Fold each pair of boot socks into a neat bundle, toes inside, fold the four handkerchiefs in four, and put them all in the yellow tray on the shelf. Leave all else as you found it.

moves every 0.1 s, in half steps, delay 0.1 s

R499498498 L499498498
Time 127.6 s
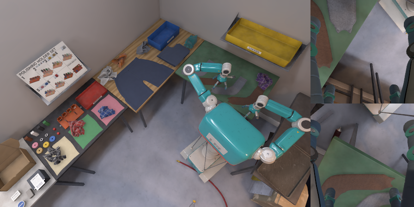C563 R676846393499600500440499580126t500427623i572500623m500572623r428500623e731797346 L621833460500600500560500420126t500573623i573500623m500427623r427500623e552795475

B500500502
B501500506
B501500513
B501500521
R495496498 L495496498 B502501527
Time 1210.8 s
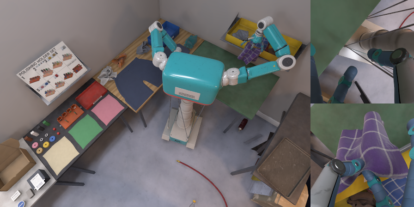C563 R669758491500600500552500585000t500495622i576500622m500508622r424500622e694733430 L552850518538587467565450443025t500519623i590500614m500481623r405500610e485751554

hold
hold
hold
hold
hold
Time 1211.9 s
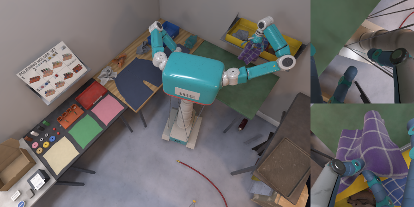C563 R669758492500600500552500585000t500495622i576500622m500508622r424500622e694733430 L551850518538587467565450443025t500519623i590500614m500481623r405500610e485751554

R513498513
R518498518
R522498521
R522500522
R523500524e497496513
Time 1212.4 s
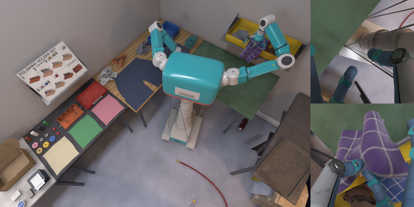C563 R674758496500600500552500585000t500495622i576500622m500508622r424500622e694734433 L552850518538587467565450443025t500519623i590500614m500481623r405500610e485751554

R523500524500502500500e496490509
R523500524e496492513
R523500524
R523502524
R523502524502502499500
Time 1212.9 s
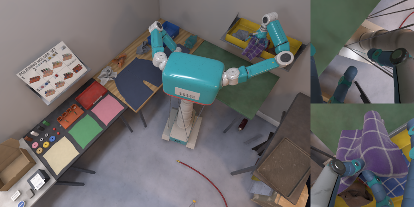C563 R680759503500600500553500585000t500495622i576500622m500508622r424500622e693733437 L551850518538587467565450443025t500519623i590500614m500481623r405500610e485751554

R523504524e496492513
R522504525500502500500
R521504523500504500500
R523506524
R523506524
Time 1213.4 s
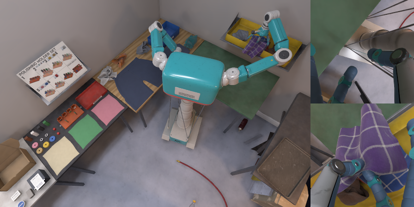C563 R687761510500600500555500584000t500495622i576500622m500508622r424500622e693733442 L551850518538587467565450443025t500519623i590500614m500481623r405500610e485751554

R521506523502502499500
R521508523
R521508523500502500500
R521510523500504500500
R521512523
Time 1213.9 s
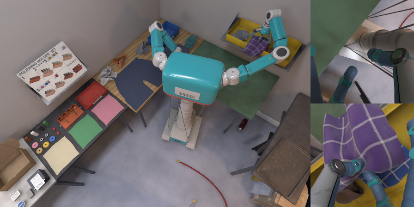C563 R693764517500600500556500583000t500495622i576500622m500508622r424500622e692734448 L552850518538587467565450443025t500519623i590500614m500481623r405500610e485751554

R521512523
R520512521500504500500
R520514521
R520514521502504499500
R517514521502504499500
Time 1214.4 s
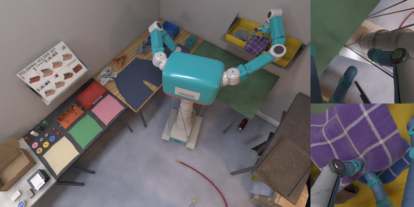C563 R698767523499600500559501581000t500495622i576500622m500508622r424500622e690736455 L552850518538587467565450443025t500519623i590500614m500481623r405500610e485751554

R514512515
R510512511500502500500
R508508507
R504502504500502500500
hold
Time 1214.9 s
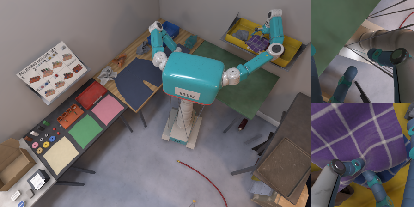C563 R702772528499600500561500579000t500495622i576500622m500508622r424500622e689738459 L552850518538587467565450443025t500519623i590500614m500481623r405500610e485751554

R499498498
hold
hold
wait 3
R500498500
R503500501500498500500
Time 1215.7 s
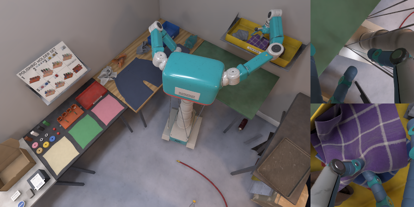C563 R702772528499600500561500579000t500495622i576500622m500508622r424500622e689738460 L552850518538587467565450443025t500519623i590500614m500481623r405500610e485751554

R505504506499494498500
R510508511499492498500
R513512516500490500500
R516514519500488500500
R518514522502486499500
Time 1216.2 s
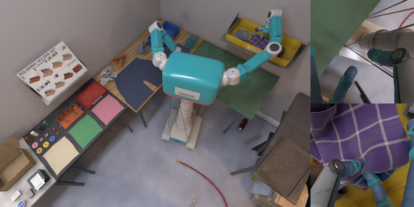C563 R705775531500600499556501583000t500495622i576500622m500508622r424500622e687739463 L552850518538587467565450443025t500519623i590500614m500481623r405500610e485751554

R519514524502488499500
R518512522500492500500
R520508521499496498500
R517504521501498497500
R514502515
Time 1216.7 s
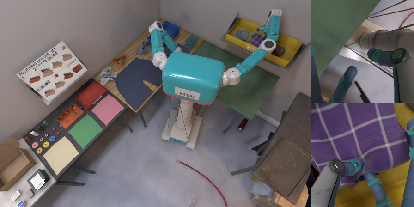C563 R710779538500600500549500587000t500495622i576500622m500508622r424500622e682742472 L552850518538587467565450443025t500519623i590500614m500481623r405500610e485751554

R511502508
R504500504
hold
hold
R501496497
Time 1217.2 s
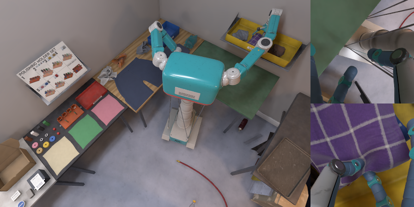C563 R712780540501600500549500587000t500495622i576500622m500508622r424500622e678742477 L552850518538587467565450443025t500519623i590500614m500481623r405500610e485751554

R501496497
hold
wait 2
R501498502504500498500
R504498504508498498500
R504498504510498497500
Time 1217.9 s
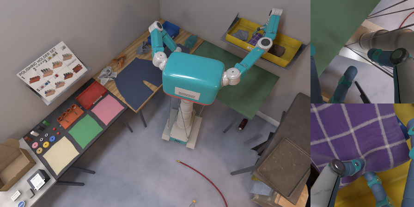C563 R712780540501600501549499587000t500495622i576500622m500508622r424500622e678742477 L552850518538587467565450443025t500519623i590500614m500481623r405500610e485751554

R504496504511500495500
R502496504507500496500
hold
R499498498
hold
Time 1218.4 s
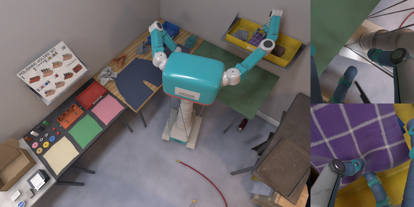C563 R713779542504600508548491587000t500495622i576500622m500508622r424500622e681742474 L552850518538587467565450443025t500519623i590500614m500481623r405500610e485751554

hold
R499496498
R500494500502500499500t500508494i505500498m500486491r495500497
R501492502505500497500t500496499i514500492m500500498r488500494
R503490501507500496500t500488501i515500491m500509501r484500491
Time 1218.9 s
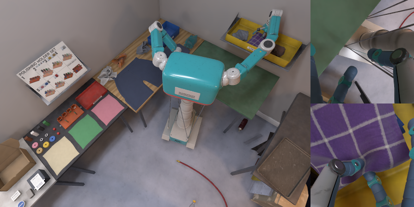C563 R713779542504600508548491587000t500494622i578500621m500508622r422500621e681742474 L551850518538587467565450443025t500519623i590500614m500481623r405500610e485751554

R505490502506500495500t500487502i514500490m500512502r487500491
R505490506506500495500i510500493
R505490511507500496500t500496500m500505501
R506490513507500496500
R505488511507500496500
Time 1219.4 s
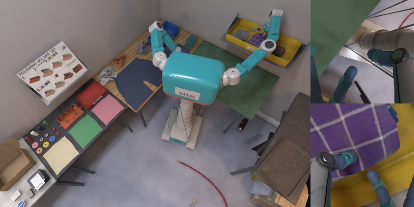C563 R715777544508599515548483586024t500481623i595500609m500519623r410500614e682742472 L551850518538587467565450443025t500519623i590500614m500481623r405500610e485751554

R504486507507500496500e499488498
R502484504505500497500
R503482501504502498500
R500482500
R499482498500502500500
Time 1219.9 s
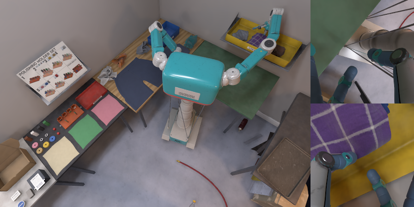C563 R716774546511598519548478585024t500481623i596500609m500519623r410500614e681740472 L552850518538587467565450443025t500519623i590500614m500481623r405500610e485751554

R498482496498502501500
R497482495498502501500
R496482493498502501500
R496482493498502501500
R496484493498502501500
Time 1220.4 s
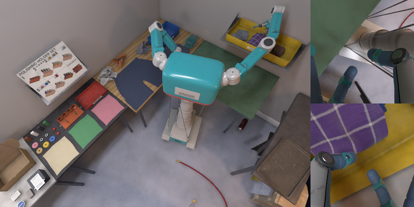C563 R716770546510598518550480584024t500481623i596500609m500519623r410500614e680738474 L552850518538587467565450443025t500519623i590500614m500481623r405500610e485751554

R495486494498502501500
R495490494
R497494495
hold
R498496496
